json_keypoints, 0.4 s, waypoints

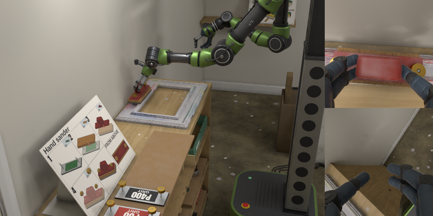R 524 -343 1025, 49 -13 -86, -73 -61 -32, 28, tips 0 -24 145, 12 22 146, -12 22 147. L 747 136 949, 48 -1 -87, -2 -100 0, 58, tips 0 38 145, 12 -38 146, -12 -36 146. Base. Camera 64 1941 1781, 27 -85 -45, -96 -28 -3
{"right": {"points": [465.6, -327.0, 1128.4, 542.0, -328.1, 1032.8, 506.8, -357.5, 1017.2], "thumb": [0.0, -23.6, 145.2], "index": [11.5, 21.9, 146.5], "middle": [-11.5, 22.1, 146.6]}, "left": {"points": [688.4, 137.2, 1054.0, 745.6, 97.2, 948.9, 747.4, 175.2, 949.2], "thumb": [0.0, 37.9, 144.6], "index": [11.5, -38.1, 146.4], "middle": [-11.5, -36.2, 146.1]}, "base": [0.0, 0.0, 0.000]}

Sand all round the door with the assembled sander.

{"right": {"points": [465.4, -326.5, 1128.6, 541.9, -327.7, 1032.9, 506.5, -357.3, 1017.4], "thumb": [0.0, -23.6, 145.1], "index": [11.5, 22.1, 146.6], "middle": [-11.5, 21.4, 146.4]}, "left": {"points": [690.2, 261.5, 1053.1, 747.5, 229.2, 947.9, 748.8, 292.4, 948.2], "thumb": [0.0, 10.3, 137.5], "index": [11.5, -12.5, 140.7], "middle": [-11.5, -12.9, 140.5]}, "base": [0.1, 0.1, 0.000]}
